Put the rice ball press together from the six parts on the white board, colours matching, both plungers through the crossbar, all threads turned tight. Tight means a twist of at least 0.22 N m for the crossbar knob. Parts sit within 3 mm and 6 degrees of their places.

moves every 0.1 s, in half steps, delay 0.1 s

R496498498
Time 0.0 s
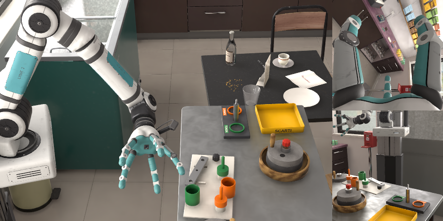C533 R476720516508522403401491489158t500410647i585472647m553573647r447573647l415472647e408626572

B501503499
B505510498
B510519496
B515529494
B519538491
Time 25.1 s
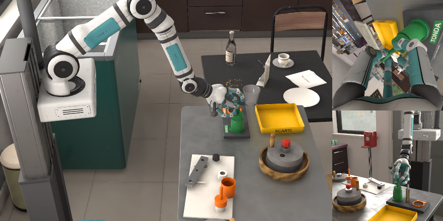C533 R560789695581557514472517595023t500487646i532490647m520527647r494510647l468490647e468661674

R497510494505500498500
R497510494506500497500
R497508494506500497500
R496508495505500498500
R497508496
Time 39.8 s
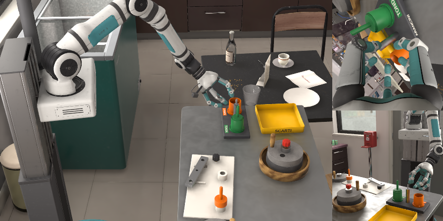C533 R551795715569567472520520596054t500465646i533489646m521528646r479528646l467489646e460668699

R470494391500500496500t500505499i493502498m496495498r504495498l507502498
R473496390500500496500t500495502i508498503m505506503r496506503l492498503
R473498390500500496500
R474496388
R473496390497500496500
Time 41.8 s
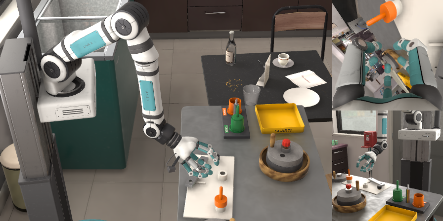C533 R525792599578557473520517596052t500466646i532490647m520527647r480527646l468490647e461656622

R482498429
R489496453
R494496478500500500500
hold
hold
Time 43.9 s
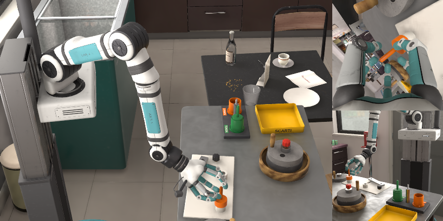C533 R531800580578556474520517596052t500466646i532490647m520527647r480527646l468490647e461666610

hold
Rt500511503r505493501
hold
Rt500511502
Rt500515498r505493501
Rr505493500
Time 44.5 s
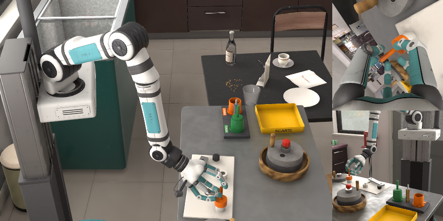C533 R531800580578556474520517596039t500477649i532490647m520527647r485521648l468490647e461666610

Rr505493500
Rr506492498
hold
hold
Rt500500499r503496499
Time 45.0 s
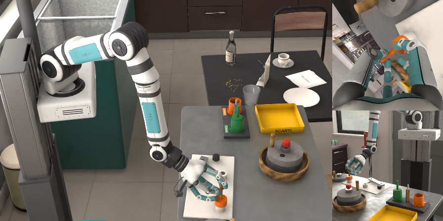C533 R531800580578556473520517596025t500488647i532490647m520527647r492512647l468490647e461666610

Rr503494498
Rt500501497r504493497
Rt500502497r504493496
Rt500504498r504494496
R497488501t500506499
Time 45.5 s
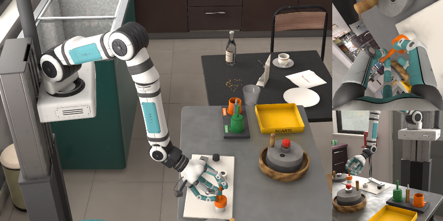C533 R531800580578556474520517596024t500486646i532490647m520527647r493509647l468490647e461666610

R497472501
R500456504
R500446509
R503444531500498500500
R511448563
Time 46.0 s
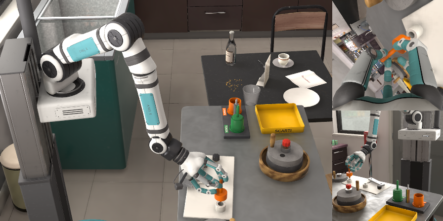C533 R531791581578556474520517596023t500487647i532490647m520527647r494510647l468490647e458659612

R518454589500496500500
R520462602500492500500
R520468606500490500500
R520474606500490500500
R520476606501490498500
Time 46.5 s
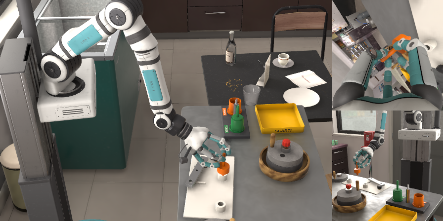C533 R536781606580556478515517597023t500487647i532490647m520527647r494510647l468490647e458649628

R521476604501488498500
R520478606500488500500
R520478606500488500500
R520478606500488500500
R521478604501488498500
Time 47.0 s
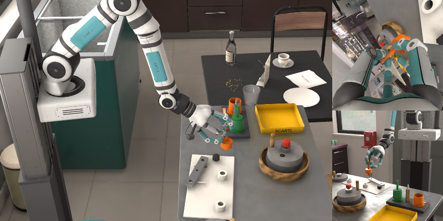C533 R542776635582556486505517598023t500487647i532490647m520527647r494510647l468490647e458644645

R521478604501488498500
R521478604500488500500
R521476604500488500500
R520476606500488500500
R521476604500488500500
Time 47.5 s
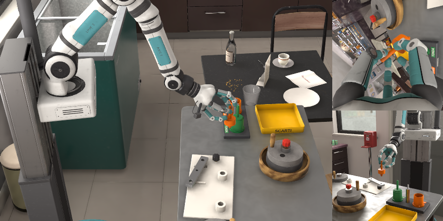C533 R548770663583556495494518598023t500487647i532490647m520527647r494510647l468490647e455642660

R521478604500488500500
R521478604503488499500
R519478604503488499500
R519478604500488500500
R521482604500488500500
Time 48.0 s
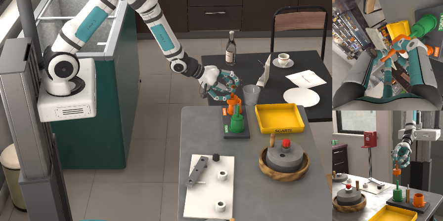C533 R554765692583556504484517597023t500487647i532490647m520527647r494510647l468490647e453642672

R521490604500490500500
R522502603500490500500
R518524596500490500500
R516552584501490498500
R511572560501492498500
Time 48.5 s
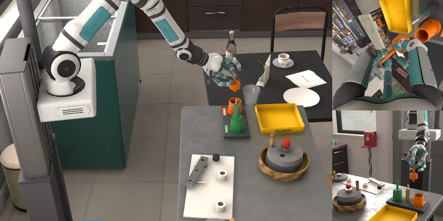C533 R560767720582556511475518595023t500487647i532490647m520527647r494510647l468490647e454648684

R505582532
R501574512502498501500
R497554501
R497530496
R497510496
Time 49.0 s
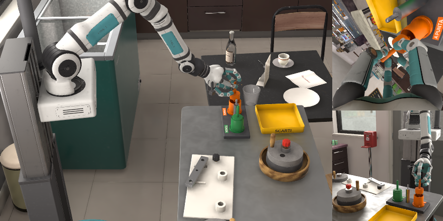C533 R561785727582556513473517595023t500487647i532490647m520527647r494510647l468490647e462663691

hold
hold
hold
hold
R498496495
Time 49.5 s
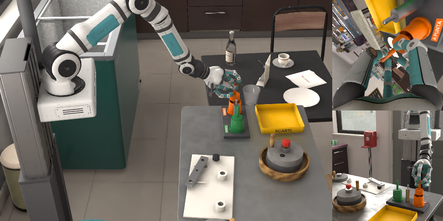C533 R561786727582556513473517595023t500487647i532490647m520527647r494510647l468490647e463664692

hold
hold
hold
R499498497
R499502497
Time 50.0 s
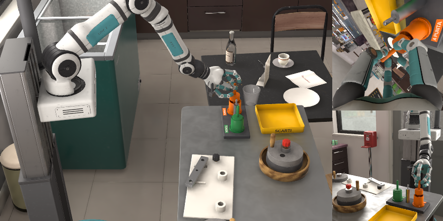C533 R561786727582556513473517595023t500487647i532490647m520527647r494510647l468490647e463664692

R502506496
R501508498
R499508497
R496508498
R499508497
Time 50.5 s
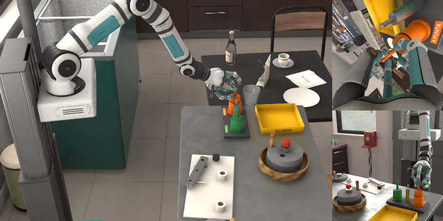C533 R562788727582556513473517595023t500487647i532490647m520527647r494510647l468490647e463666692

R499508497
R497508496503500499500
R497508496504500500500
R498510495504500500500
R498508495
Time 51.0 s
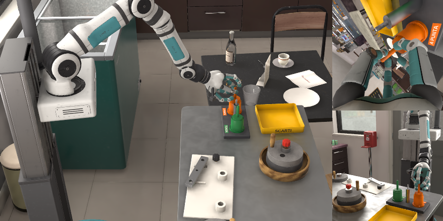C533 R562791727582556514473515595023t500487647i532490647m520527647r494510647l468490647e465668692

R497508496503500499500
R499504497
hold
R497498496
hold
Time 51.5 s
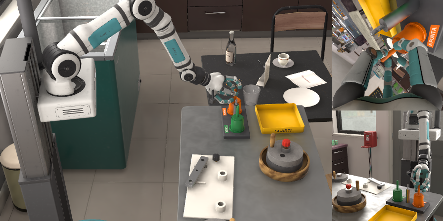C533 R562793726582556515473514595023t500487647i532490647m520527647r494510647l468490647e466670692

Rt500498500r498502500
Rt500489498r495507500
hold
Rt500489498r495507500
Rt500490500r495506499
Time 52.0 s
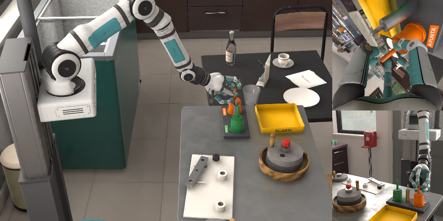C533 R562793726582556515473514595034t500478645i532490647m520527647r490516647l468490647e466670692

Rt500494501r494507500
hold
Rt500500501
hold
hold
R496496498t500498500i498500500m498498500r498502500l502500500
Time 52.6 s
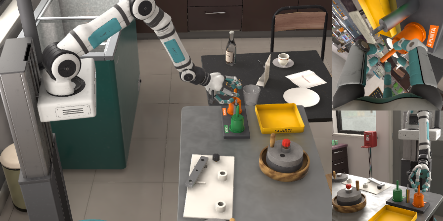C533 R562793726582556515473514595045t500471646i532490647m520527647r484523647l468490647e466670692

R483488493499498502500t500494500i501499500m500501500r496505500l499499500
R469480486500500504500m501501500
R454476459501506510500
R446482437508512515500i501500500l499500500
R450490428515516519500
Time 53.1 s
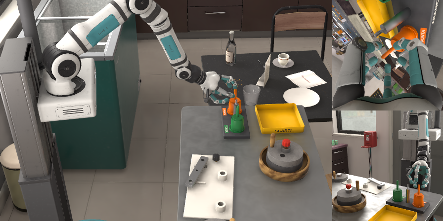C533 R554790721579560514474512596053t500465646i533489647m520528647r480528647l467489647e463664690

R461498433518520521500
R472502442520524522500
R476504448521526520500
R476504451522526519500
R480502453522526519500
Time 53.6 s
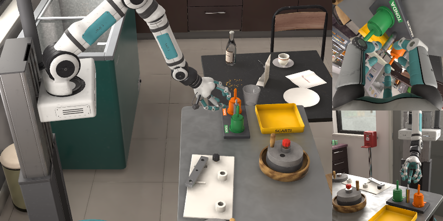C533 R545791705569571510494491599054t500465646i533489647m521528647r480528647l467489647e461655682

R480504453521526520500
R481506451520526518500
R481506451518528517500
R481506451517530518500
R482506454517530518500
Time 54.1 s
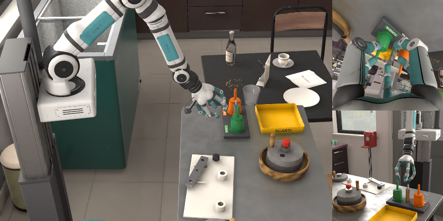C533 R540793693559581508522475594054t500465646i533489647m521528647r480528647l467489647e461651674

R482506454517530516500
R483506452517530516500
R483506452516530517500
R483506452514530517500
R482506454514532517500
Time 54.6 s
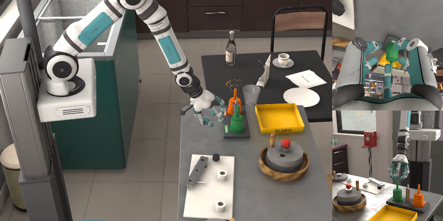C533 R536795681547588506551467579054t500465646i533489647m521528647r480528647l467489647e461649668

R480506453514532517500
R482506454513532514500
R483506457511530513500
R483508457511530513500
R484508455509532514500
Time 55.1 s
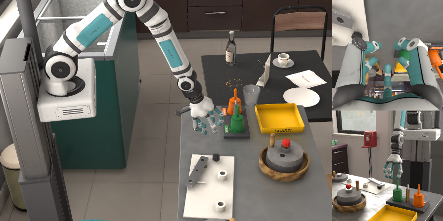C533 R531797669536593504576468557054t500465646i533489647m521528647r480528647l467489647e461648661

R483508452509532514500
R481506451508534515500
R480506453508534515500
R480508453506534514500
R482508454506534514500
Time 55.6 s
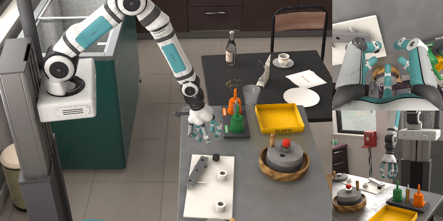C533 R527800657525597502593476528054t500465646i533489647m521528647r480528647l467489647e462649655

R482506454506536514500
R482506454504536514500
R481508456504536514500
R482508454504536514500
R483506452502536513500
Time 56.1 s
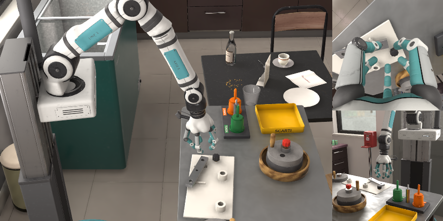C533 R522802645512599501599488495054t500465646i533489647m521528647r480528647l467489647e464651649

R482508449501534512500
R478510445501534512500
R475510441501532512500
R478508447500526509500
R482506458500518504500
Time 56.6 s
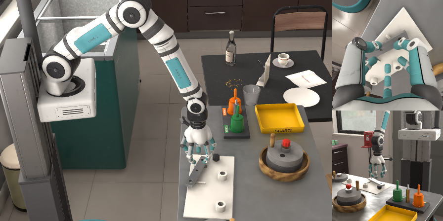C533 R516805631501600500594499465054t500465646i533489647m521528647r480528647l467489647e465653641

R488502475501510503500
R494500490
hold
hold
hold
hold
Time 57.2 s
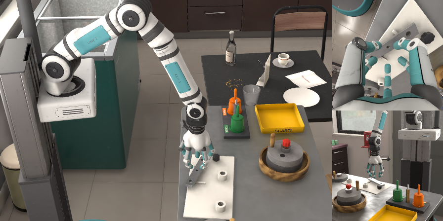C533 R515806627499600500591501459054t500465646i533489647m521528647r480528647l467489647e465655637

hold
R499498502
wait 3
Rt500504500i512496500m501502500r499501500l488496500
Ri518494503l482494503
Ri518494502r499501500l482494502
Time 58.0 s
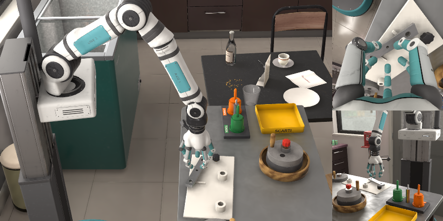C533 R515806627500600500591500459054t500466646i535489647m521528647r480528647l465489647e465655638

Ri518494501r499501500l482494501
Ri518494500l482494500
Ri518494499l482494499
Ri518494497l482494497
Ri518494496l482494496
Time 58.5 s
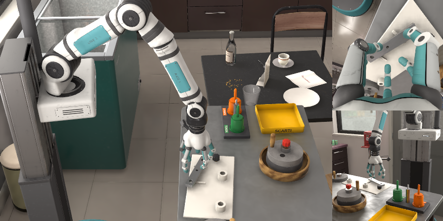C533 R515806627500600500591500459054t500469646i564479649m522530647r479530647l436479649e465655638

Ri518494495l482494495
Ri518494494l482494494
Ri518494492l482494492
Ri514495493l486495493
R498502499i511497494l489497494
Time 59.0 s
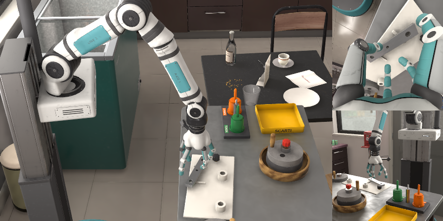C533 R515806627500600500591500459054t500469646i591470642m522530647r478530647l410470642e465655638

R498512499i508498496l492498496
R497526501i506498497l494498497
R497540501i505498498l495498498
R497550501i504499498l496499498
R497542501
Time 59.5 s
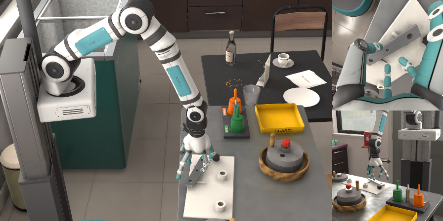C533 R515811627499600500591501459054t500469646i604466635m522530647r478530647l396466635e468658637

R498530499
R497514501
hold
R498498499
hold
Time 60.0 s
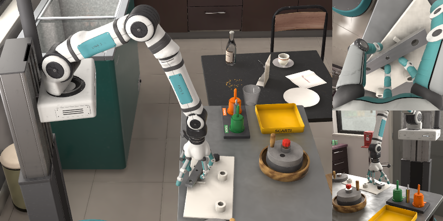C533 R514818627499600500591501459054t500469646i606466634m522530647r478530647l394466634e471664636

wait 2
Rt500513500m494492500r506492500
hold
Rr505493500
Rt500505500
Rt500506499m497495499r503495499
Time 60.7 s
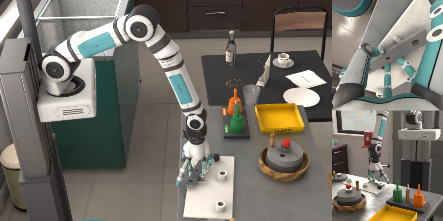C533 R514818627500600500591500459037t500479647i606466634m517524647r483524647l394466634e471664636

Rt500507498m495493498r504493498
Rt500509496m494491497r505491497
Rt500509495m494489496r506490496
Rt500510493m493488495r507489494
Rt500511492m493488494r507488494
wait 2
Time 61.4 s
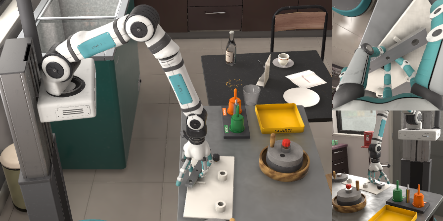C533 R514818627500600500591500459033t500479647i606466634m516521647r484521647l394466634e471664636

R501480503
R505462512
R518448535498498499500
R530440557500496500500
R544440574500492500500
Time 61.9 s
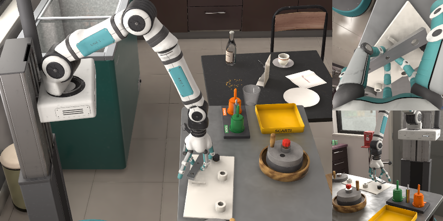C533 R517811632500600500592500460033t500479646i606466634m516521647r484521647l394466634e469660639

R548446583500490500500
R549452586500488500500
R549456586500488500500
R551458587500486500500
R551458587503486499500
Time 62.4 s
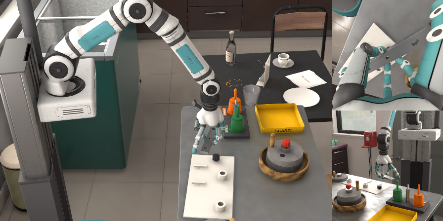C533 R530798655500600499595500469033t500479646i606466634m516521647r484521647l394466634e467655653

R549458586503486499500
R549458586500486500500
R548458587500486500500
R550460588501488498500
R551460587503488499500
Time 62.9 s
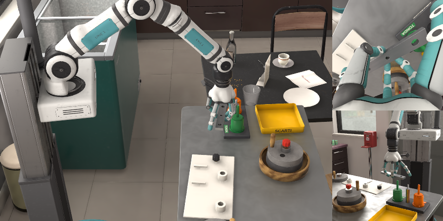C533 R544787678499600499598500482033t500479646i606466634m516521647r484521647l394466634e468657665

R549460586502486501500
R551464587500486500500
R551472587501488498500
R546488579501490498500
R538504568
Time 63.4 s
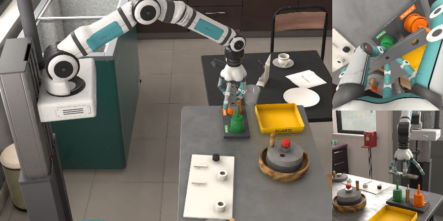C533 R558779702500600499600500493033t500479646i606466634m516521647r484521647l394466634e471667675

R525518543501496498500
R511524517
R501514503
R496502498
hold
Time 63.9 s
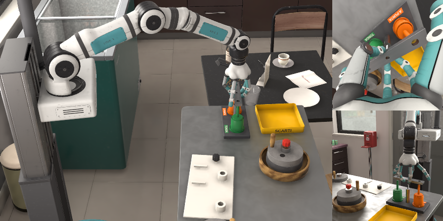C533 R563784711500600499600500496033t500479646i606466634m516521647r484521647l394466634e474679680

hold
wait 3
R498496495
hold
R497496496
hold
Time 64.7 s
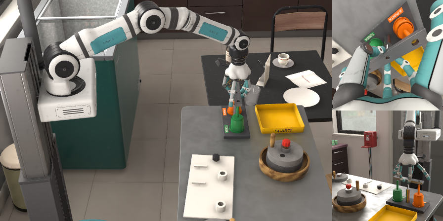C533 R563784710500600499600500496033t500479646i606466634m516521647r484521647l394466634e474679680

hold
R496500498
R496504498
R496508498
R498508499
R496506498
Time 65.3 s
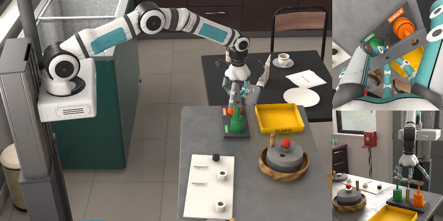C533 R563786710500600499600500496033t500479646i606466634m516521647r484521647l394466634e475679680

R496506498
R497506496
R499508497
R499508497
R496508498
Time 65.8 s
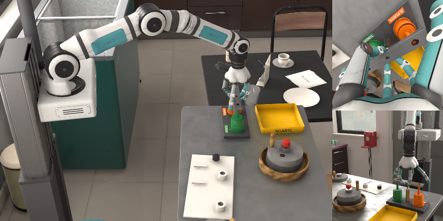C533 R563789710500600499600500496033t500479646i606466634m516521647r484521647l394466634e475681681

R496506498
R496506498
R499508497
R499508497
R499508497
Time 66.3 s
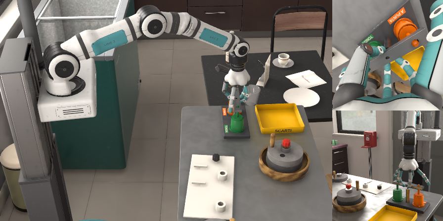C533 R563792710500600499600500496033t500479646i606466634m516521647r484521647l394466634e476683681

R496508498
R496508498
R496506498
R497506496
R497508496
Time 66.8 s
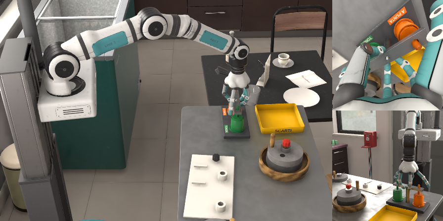C533 R563795711500600499600500496033t500479646i606466634m516521647r484521647l394466634e476685681

R497506496
R498502499
hold
hold
Rt500501500m502503500r498503500
Rt500486499m505506499r495506499
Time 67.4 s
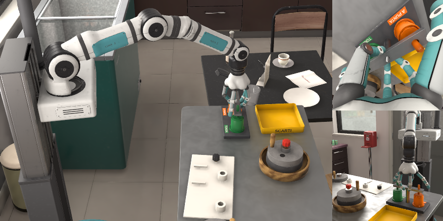C533 R563796711500600500600500496033t500479646i606466634m516521647r484521647l394466634e476686681

Rt500490497m505506499r495506499
Rt500489496m505506498r495506498
R497500496t500493500m506509500r494509500
Rt500496503m504507501r496507501
Rt500499503m503504501r498504501
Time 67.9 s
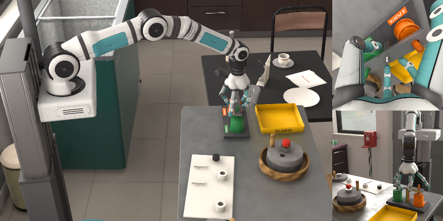C533 R563796710500600499600500496059t500465644i606466634m523531646r477530646l394466634e476687681

Rm501501501
hold
Rt500501500
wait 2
R496478498t500503500i476507513m498497500r502498500l524508513
R496458495i472509513m497496500r504495500l527509513
R490438481502496501500i473508510m497496500r503497500l527508510
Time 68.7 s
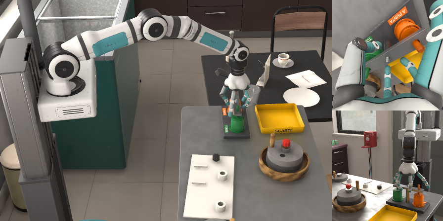C533 R563795710500600499600500496061t500466646i602467636m524533647r476533646l398467636e476686681

R481430460502492501500i482506503m497496500r503497500l518505503
R471442432500482500500i487504501m497496500r502497500l513504501
R460466410500474500500i489504500r502496500l511504500
R456492401500470500500i489504500m498498500l511504500
R455506398499468502500i489504500l511504500
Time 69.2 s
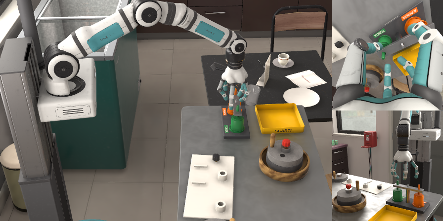C533 R557782698500600500600500508050t500468646i569477647m520527647r480527646l430477647e471667674

R455518398499466502500i489503500l511503500
R456524401500466500500i489503500l511503500
R456528401500466500500i489503500l511503500
R456530401497466501500i489504500l511504500
R456538404497466501500i489504500l511504500
